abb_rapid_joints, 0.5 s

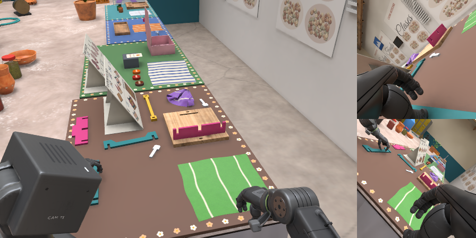R joints 107 71 -93 117 108 -52 -10, 472 -191 230, 10 15 -98, 57 80 18, 26, tips 12 20 104, 20 59 105, 5 59 105, -8 34 55, -18 33 50. L joints 96 89 -126 106 -14 -18 105, 515 449 29, 46 0 -89, -89 -2 -46, 22, tips 11 -23 104, 20 -57 105, 5 -58 105, -8 -34 56, -18 -33 50. Torso joints 637. Base. Camera -68 -355 851, 70 48 -52, 55 -83 -2
T_ROB_R: MoveAbsJ [106.7,71.3,-93.0,117.3,108.5,-52.2,-10.2], vmax, fine, tool0;
T_ROB_R: g_MoveTo 26.3;
T_ROB_R: Set_thumb [12.5,19.8,104.0];
T_ROB_R: Set_index [19.7,58.7,105.1];
T_ROB_R: Set_middle [5.3,58.6,105.4];
T_ROB_R: Set_ring [-8.5,34.1,55.2];
T_ROB_R: Set_little [-18.1,33.1,49.8];
T_ROB_L: MoveAbsJ [96.0,89.3,-126.1,106.4,-14.1,-18.4,104.6], vmax, fine, tool0;
T_ROB_L: g_MoveTo 21.7;
T_ROB_L: Set_thumb [11.0,-23.2,104.1];
T_ROB_L: Set_index [20.1,-57.3,105.0];
T_ROB_L: Set_middle [5.1,-57.8,105.0];
T_ROB_L: Set_ring [-8.4,-33.6,55.5];
T_ROB_L: Set_little [-18.1,-33.1,49.9];
Set_torso [637.2];
Set_base [0.0,0.0,0.0];

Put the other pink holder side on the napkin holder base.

T_ROB_R: MoveAbsJ [106.7,71.2,-93.0,117.2,108.5,-52.2,-10.3], vmax, fine, tool0;
T_ROB_R: g_MoveTo 26.5;
T_ROB_R: Set_thumb [12.6,19.6,104.0];
T_ROB_R: Set_middle [5.3,58.2,105.4];
T_ROB_R: Set_ring [-8.5,34.2,54.6];
T_ROB_R: Set_little [-17.9,33.2,49.7];
T_ROB_L: MoveAbsJ [94.5,83.0,-125.6,108.2,-11.9,-25.5,105.7], vmax, fine, tool0;
T_ROB_L: g_MoveTo 28.8;
T_ROB_L: Set_thumb [15.2,-15.8,105.1];
T_ROB_L: Set_index [20.1,-57.4,105.1];
T_ROB_L: Set_middle [5.1,-58.2,104.5];
T_ROB_L: Set_ring [-8.5,-33.9,55.1];
T_ROB_L: Set_little [-17.9,-33.3,49.6];
